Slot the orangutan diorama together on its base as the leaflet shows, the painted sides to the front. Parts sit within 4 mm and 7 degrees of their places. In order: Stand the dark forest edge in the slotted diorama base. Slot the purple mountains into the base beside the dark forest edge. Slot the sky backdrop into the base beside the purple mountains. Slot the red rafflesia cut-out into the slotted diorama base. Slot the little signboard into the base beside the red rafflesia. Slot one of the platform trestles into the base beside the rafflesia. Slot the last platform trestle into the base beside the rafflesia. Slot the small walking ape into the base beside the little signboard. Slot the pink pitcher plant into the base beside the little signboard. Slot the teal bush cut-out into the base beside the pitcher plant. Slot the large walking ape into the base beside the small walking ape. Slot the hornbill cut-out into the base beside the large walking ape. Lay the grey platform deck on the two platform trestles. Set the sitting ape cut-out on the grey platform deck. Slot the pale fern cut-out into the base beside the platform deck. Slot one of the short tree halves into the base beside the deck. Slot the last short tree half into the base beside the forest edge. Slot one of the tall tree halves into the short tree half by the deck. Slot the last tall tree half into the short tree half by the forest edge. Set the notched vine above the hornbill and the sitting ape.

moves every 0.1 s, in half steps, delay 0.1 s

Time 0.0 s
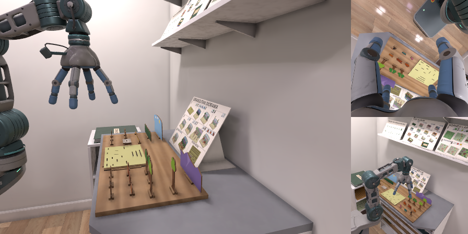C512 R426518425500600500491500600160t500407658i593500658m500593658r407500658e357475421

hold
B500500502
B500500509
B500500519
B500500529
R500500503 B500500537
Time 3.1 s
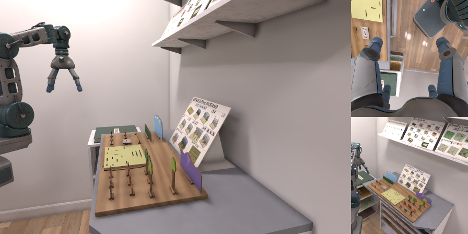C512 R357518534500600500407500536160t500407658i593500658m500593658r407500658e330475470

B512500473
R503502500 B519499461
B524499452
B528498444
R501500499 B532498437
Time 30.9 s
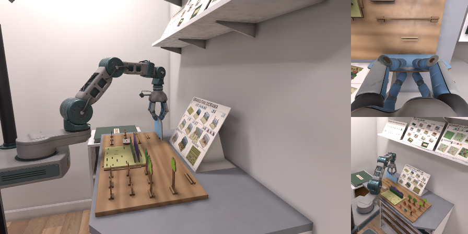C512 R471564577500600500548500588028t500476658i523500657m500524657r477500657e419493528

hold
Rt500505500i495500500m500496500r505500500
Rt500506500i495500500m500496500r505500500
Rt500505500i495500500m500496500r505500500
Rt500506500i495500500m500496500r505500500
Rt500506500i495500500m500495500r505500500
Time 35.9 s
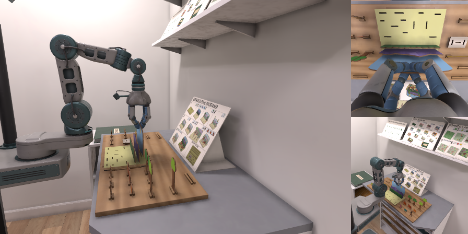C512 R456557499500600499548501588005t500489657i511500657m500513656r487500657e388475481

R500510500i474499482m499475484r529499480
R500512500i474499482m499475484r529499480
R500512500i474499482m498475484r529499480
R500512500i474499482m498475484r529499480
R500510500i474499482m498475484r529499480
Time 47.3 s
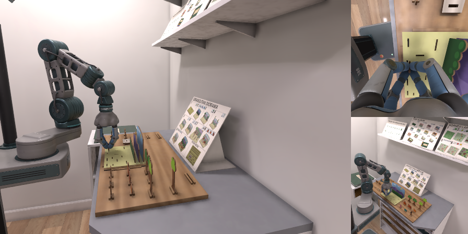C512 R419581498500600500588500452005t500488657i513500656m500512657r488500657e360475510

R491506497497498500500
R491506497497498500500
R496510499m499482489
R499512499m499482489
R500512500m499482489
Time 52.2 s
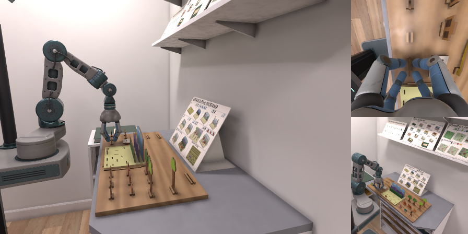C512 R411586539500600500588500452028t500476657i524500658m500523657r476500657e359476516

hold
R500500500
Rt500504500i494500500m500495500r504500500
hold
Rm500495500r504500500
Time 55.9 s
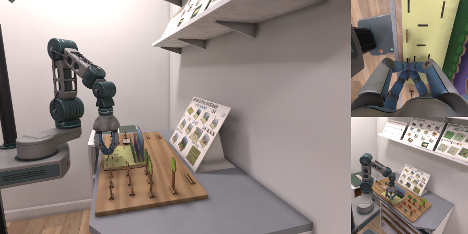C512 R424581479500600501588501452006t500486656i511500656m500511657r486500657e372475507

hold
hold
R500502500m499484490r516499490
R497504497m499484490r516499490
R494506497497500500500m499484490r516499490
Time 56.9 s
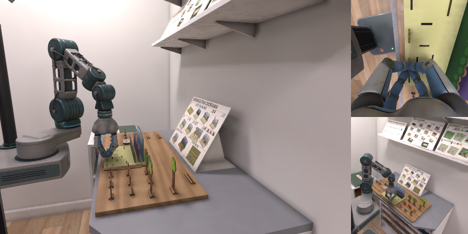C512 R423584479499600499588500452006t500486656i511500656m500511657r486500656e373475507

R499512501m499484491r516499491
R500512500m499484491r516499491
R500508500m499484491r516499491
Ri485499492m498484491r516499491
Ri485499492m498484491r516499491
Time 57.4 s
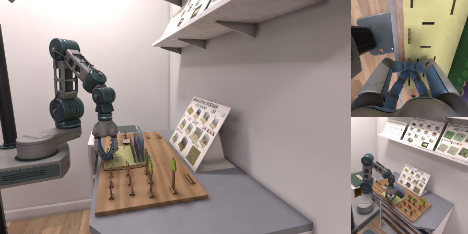C512 R423587479499600499588500452006t500487656i511500656m500511657r486500656e375475506

Ri485499492m498484491r516499491
Rt500508496i485499492m498485491r515499491
Rt500504498i493500496m499493496r507500496
Rt500499500i501500500m500501500r499500500
Rt500498500i503500500m500502500r498500500
Rt500496500i504500500m500504500r496500500
Rt500494500i508500500m500508500r494500500
Rt500493501i509500500m500509500r493500500
Rt500496501i506500501r496500501
Rt500499501m500503501
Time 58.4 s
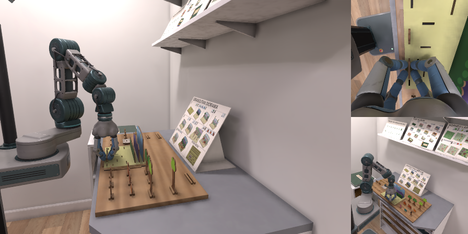C512 R423587479499600499588500452020t500480656i519500657m500519657r480500657e375475506

hold
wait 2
R500498500
R500484500
R500470506
R499458530
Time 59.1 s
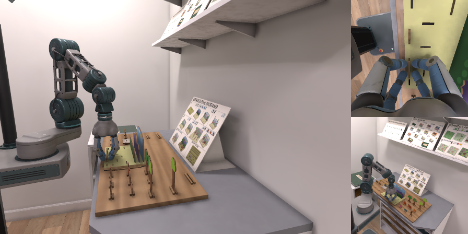C512 R423586479499600499588500452024t500479657i522500658m500522658r478500657e374475506

R499456559t500498500i502500500m500502500r498500500
R497460585
R497468602
R497476610
R496482612
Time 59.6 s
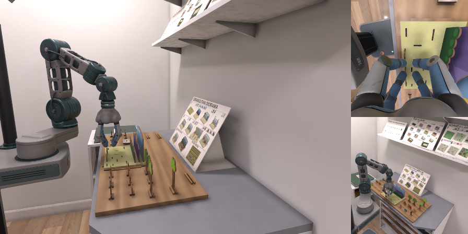C512 R422575496500600498588500452027t500477657i523500658m500523658r477500657e361475511

R496486612
R496490612
R497492613503500500500e505500515
R497494613
R495496613
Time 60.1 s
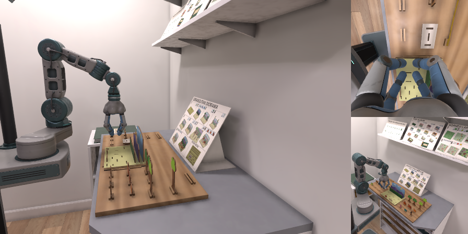C512 R421572526499600498588500452028t500477657i524500658m500524658r476500657e358475512

R499500615
R500502613
R497504613
R497510613504500498500
R499514612
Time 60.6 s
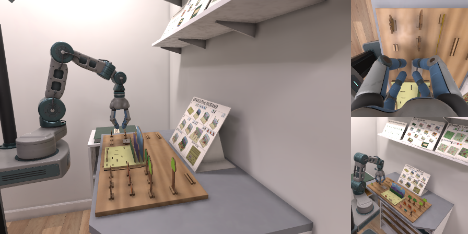C512 R420571556499600498588500452028t500477657i524500658m500524658r476500657e365477521

R499520603
R500526591
R500532561
R502530532
R503518511
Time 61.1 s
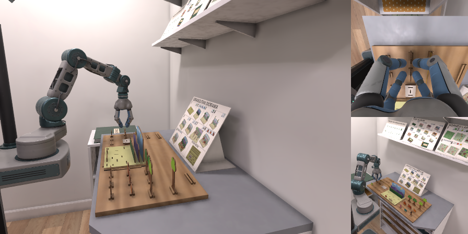C512 R419577581500600499588500452028t500477657i524500658m500524658r476500657e372483534

R503506503
hold
hold
hold
hold
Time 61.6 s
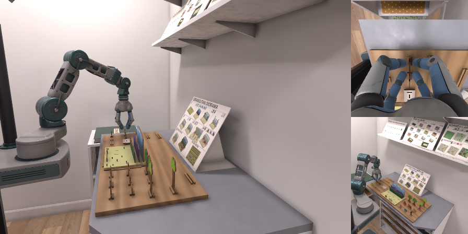C512 R419579582500600500588500452028t500477657i524500658m500524658r476500657e373484535

R500512500
R500524500
R500532500
R501530499
R500518497
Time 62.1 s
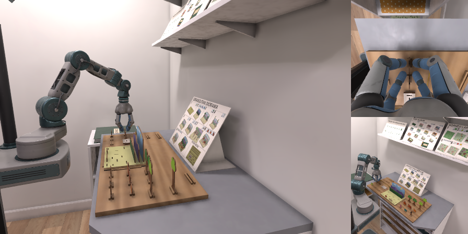C512 R419584582500600500588500452028t500477657i524500658m500524658r476500657e375485537

hold
hold
R500500500500498500500t500505500i494500500m500494500r505500500
hold
Rt500505500m500494500r505500500
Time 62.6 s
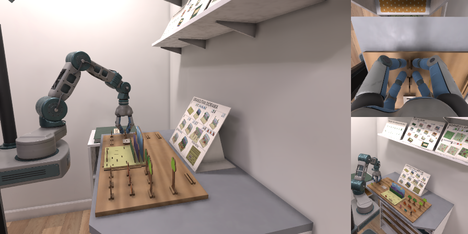C512 R419586582500600500588500452027t500477657i523500658m500523658r477500657e375485537

Rt500505500i494500500m500494500r505500500
Rt500505500i494500500m500494500r505500500
Rt500505500i494500500m500494500r505500500
Rt500505500i494500500m500494500r505500500
Rt500501500i498500499m500497499r501500500
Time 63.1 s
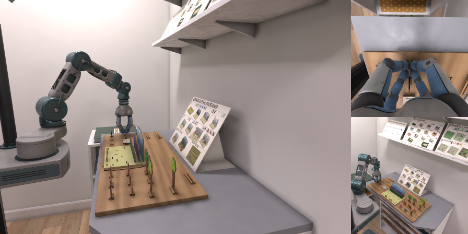C512 R419586582500600500588500453010t500485658i515500658m500514658r484500658e375485537

R500500500t500505497i491500495m500491495r508500496
Rt500509494i485500490m500485490r514500491
Rt500512493i481500488m500481488r519500489
Ri482500490r517500490
Ri483500490m500483490r516500491
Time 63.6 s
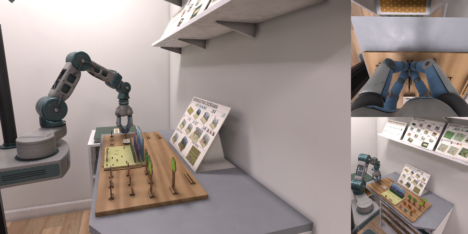C512 R419586582500600500588500453005t500487657i512500657m500512657r487500657e375485537

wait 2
R500484500
R500466497500498500500
R501448479500488500500
R502440460500478500500
R506448445500468500500e472480460
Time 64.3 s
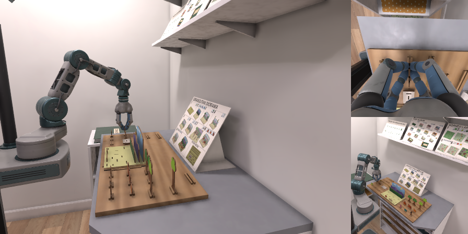C512 R419581582500600500589500454005t500487657i512500657m500512657r487500657e373483534

R505462439500464500500
R502476436499462501500
R504482435499460501500
R505488433497460500500
R504490435499460499500
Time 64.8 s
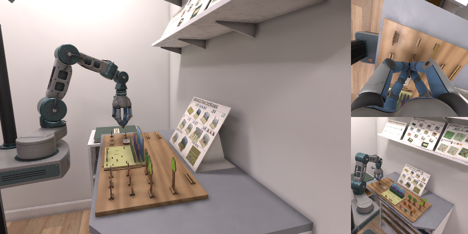C512 R420570565500600501599500487005t500487657i512500657m500512657r487500657e367478524

R505492436500462500500
R505494436499462501500
R505498436499460501500
R504500435499460499500
R504502435499462499500
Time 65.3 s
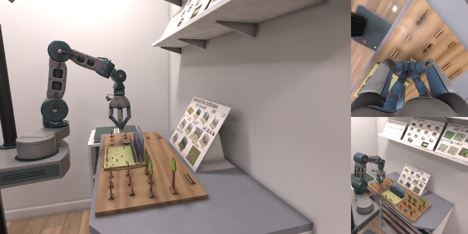C512 R421569548500600500597500523005t500487657i512500657m500512657r487500657e363475516

R504504435499462501500
R505506436499460501500
R505506436500460500500
R504508435499460499500
R504512435497460500500
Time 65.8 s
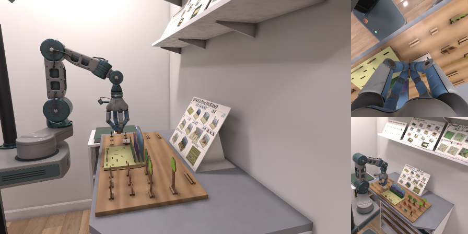C512 R423570531500600501583499556005t500487657i512500657m500512657r487500657e360475512

R504516435499460501500
R505520436499462501500
R505524439500464500500
R504530446499466499500
R502532460499476499500
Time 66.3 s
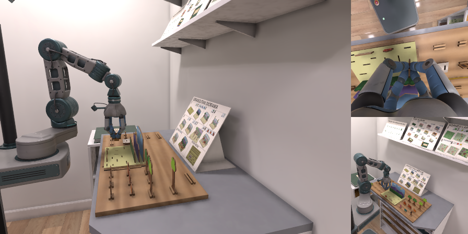C512 R424574514500600501559500581005t500487657i512500657m500512657r487500657e361475510

R501530476497486500500e521498506
R501518490
R499506499500498500500
hold
hold
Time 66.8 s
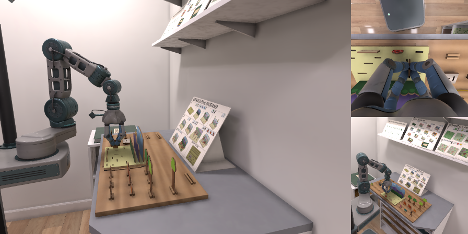C512 R424580508500600500548500588005t500487657i512500657m500512657r487500657e365474511

R500500500
R500504497499500499500
R501506493499498499500
R501506490
R503508491499498499500
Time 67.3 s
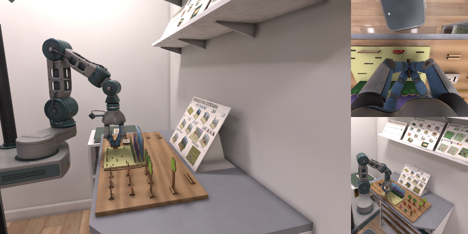C512 R424581507500600500548500588005t500487657i512500657m500512657r487500657e365474510

R501510496i484499490r516499490
R500510500i484499490r516499490
R500512500i484499491r516499491
R500512500
R500512500
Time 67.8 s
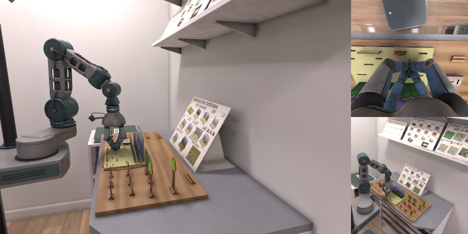C512 R425583506501600499547500588005t500488657i512500657m500512657r487500656e367474510

R500510500
hold
hold
R500500500t500509495i486499492m500486492r514499492
Rt500504498i494500497m500494497r506500497
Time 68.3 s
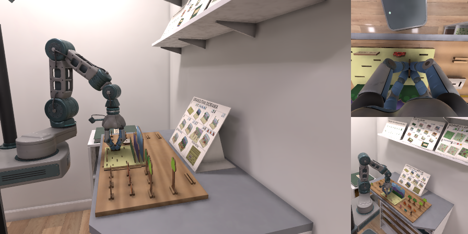C512 R425585506501600499547500588005t500488657i512500657m500512657r487500656e368475510

Rt500499500i501500500m500501500r499500500
Rt500497500i503500500m500503500r497500500
Rt500495500i505500500m500505500r495500500
Rt500493500i508500500m500509500r493500500
Rt500492500i508500500m500509500r492500500
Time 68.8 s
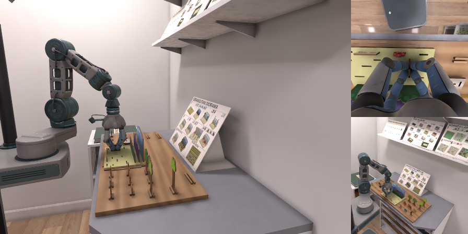C512 R425585506501600499547500588013t500483657i516500657m500516657r483500657e368475510

Rt500496500i505500500m500505500r496500500
Ri502500500
hold
Rt500501500
Rt500500501r501500501
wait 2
R500488500
R500472500
R500458508500506500500
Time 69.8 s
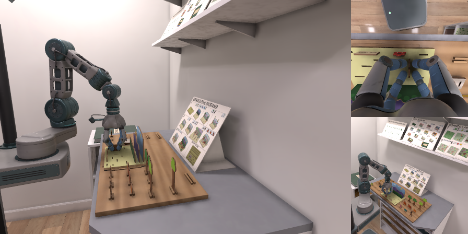C512 R425585506501600499547500588025t500478658i522500657m500522657r479500658e368475510

R499452518500514500500t500498500i502500500m500502500r498500500
R499458533500524500500
R498468542501532501500
R501478548501536501500
R500482550501536501500
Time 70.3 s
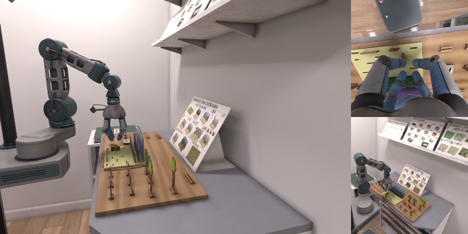C512 R424574512501600499561500580028t500476658i524500657m500524657r477500658e360474511

R500486550500538500500
R499490551500538500500
R500492550500538500500
R500494550501536501500
R500496550503536500500
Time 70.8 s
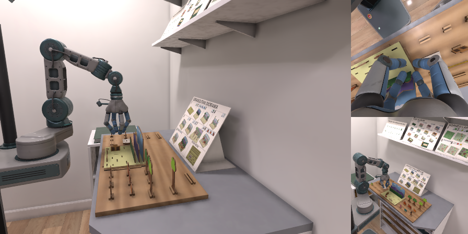C512 R424570526500600498584501555029t500476658i524500657m500524657r477500658e360474512

R500498550501538499500
R500498550501538499500
R497498550503536500500
R500500550503536500500
R500502550500538500500e508508521
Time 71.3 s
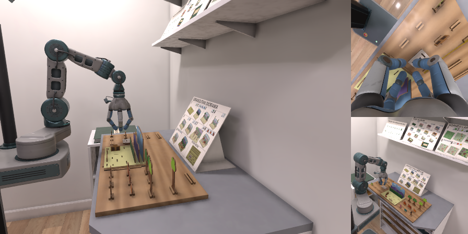C512 R424570539500600499597500523029t500476658i524500657m500524657r477500658e363475515

R500504550500538500500
R497504550501538499500
R500506550501536499500
R500510550501536501500
R500512550501538501500
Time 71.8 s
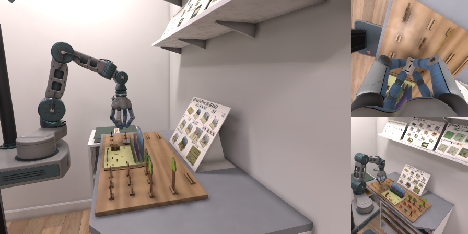C512 R424571552500600499599500489029t500476658i524500657m500524657r477500658e366477520

R500514550501538499500
R498520545501534499500
R498526542501530499500
R501528531501524499500
R502528518501516499500
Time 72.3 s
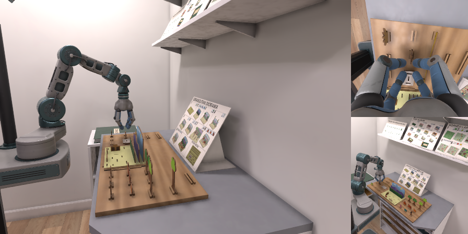C512 R423575565500600499591500458029t500476658i524500657m500524657r477500658e370480527

R499520507
hold
hold
hold
R501512499
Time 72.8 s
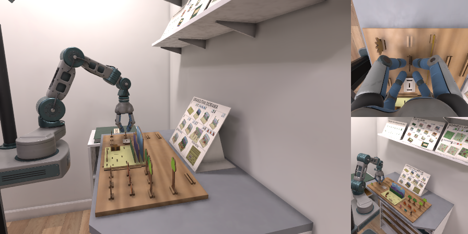C512 R423580567501600500588500452029t500476658i524500657m500524657r477500658e372481529

R501524499
R500532500
R500528500
R500516500
R500506500
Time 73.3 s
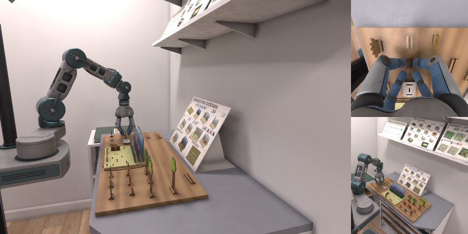C512 R423585567500600500588500452029t500476658i524500657m500524657r477500658e374482530

hold
Rt500505500i496500500m500495500r506500500
hold
Rt500506500
Rt500506500i496500500m500495500r506500500
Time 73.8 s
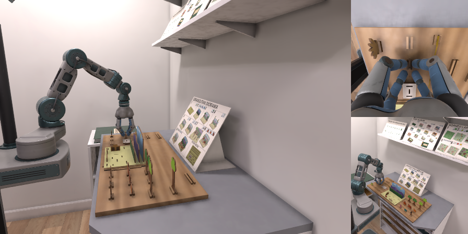C512 R423586567500600500588500452022t500479658i522500657m500521657r480500658e374483530

Rt500506500i496500500m500495500r506500500
Rt500506499i496500500m500495500
Rt500506499i496500500m500495500r506500499
Rt500504500i496500500m500500499r501500499
Rt500502499i498500499m500496498r504500498
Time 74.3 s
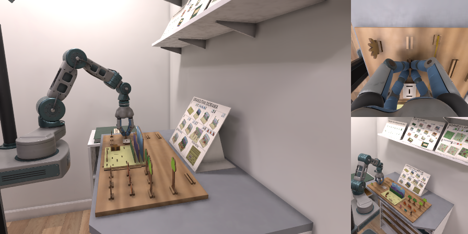C512 R423586567501600500588500452009t500488658i517500657m500516658r487500658e374483530

Rt500506496i491500495m500489494r511500494
Rt500510493i485500491m500482490r517500490
Rt500511493i483500490m500481489r519500489
Rm500483490
Ri486500492m500484491r517500490
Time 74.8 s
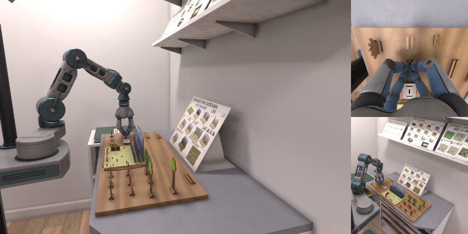C512 R423586567500600500588500452005t500489656i514500656m500513656r489500657e374483530

Rt500510495
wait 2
R501484499
R501466496500496500500
R501456479500486500500
R502454460499476501500
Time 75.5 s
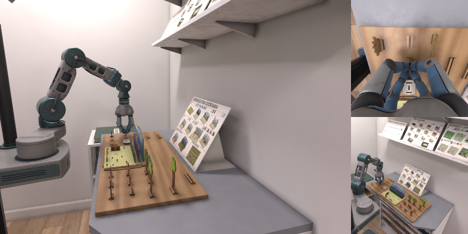C512 R423581567501600500589500454005t500489656i514500656m500513656r489500657e373482529

R503458445499468501500
R504466440500462500500
R504476438500460500500
R504480438499460501500
R504482438499460501500
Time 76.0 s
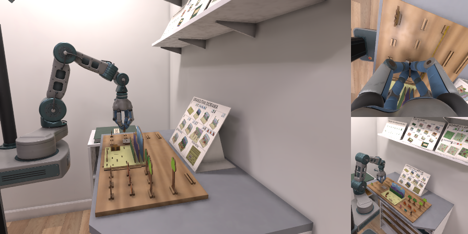C512 R424573553501600501598499481005t500489656i514500656m500513656r489500657e367477521

R504484438499462501500
R504488438500462500500
R504490438500460500500
R504492438497460500500
R503494439497460500500
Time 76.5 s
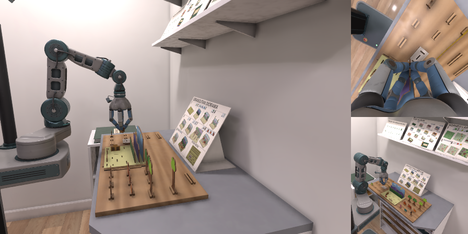C512 R425569535500600501598500520005t500489656i514500656m500513656r489500657e363475514

R503496439499460501500
R504496438500460500500
R504500438500462500500
R503502439500462500500
R504504438497460500500
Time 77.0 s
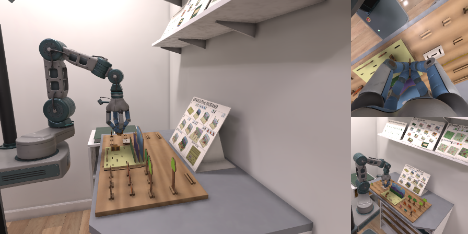C512 R426568519500600501585499553005t500489656i514500656m500513656r489500657e360475511

R504508438497460500500
R503514439499460501500
R504520438500462500500
R504530440500464500500
R503538448499466499500
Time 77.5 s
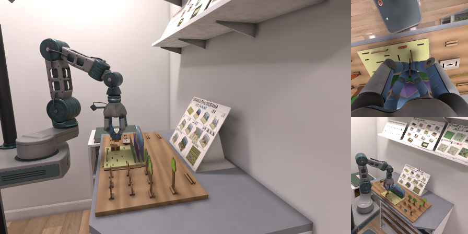C512 R427572503500600501561499580005t500489656i514500656m500513656r489500657e363475510

R502540466497476500500
R500536483497488500500
R500522494
hold
R500500500500500500500i487499493m499484491
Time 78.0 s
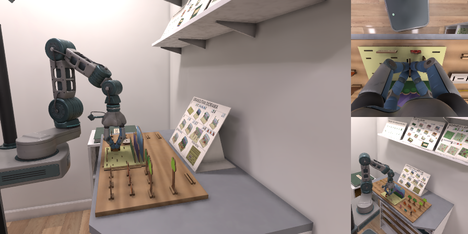C512 R428580496500600500548500588005t500489656i514500656m500513656r489500657e369475509

Rm499484491
Rm499484491
R501502496501500499500t500511494m499484491
R501506493m499484491
R503506491500498497500i487499493m499484491
R503508491i487499493m499484491
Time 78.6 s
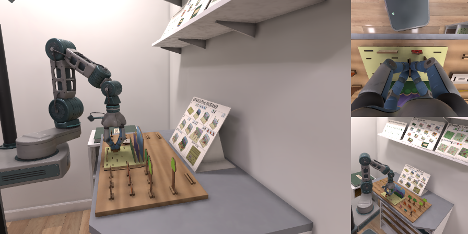C512 R428581495500600500548499588005t500489656i514500656m500513656r489500657e370475509

R501508496i487499493m499484491
R501510499i487499493m498484491
R500512500i487499493m498484491
R500512500i487499493m498484491
R500512500i487499493m498484491
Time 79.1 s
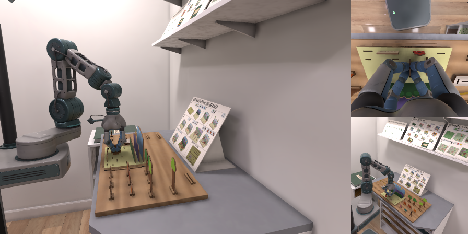C512 R428584495501600500547499588005t500489656i514500656m500513656r489500657e371475508

R500510500i487499493m498484491
R500506500i487499493m498484491r517499490
Ri487499493m498484491r517499490
Ri487499493m498484491r517499490
Ri487499493m498484491r517499490
Rt500508496i491499496m499489495r512499494
Rt500502499i497500499m500497499r504500499
Rt500499500i501500500m500501500r499500500
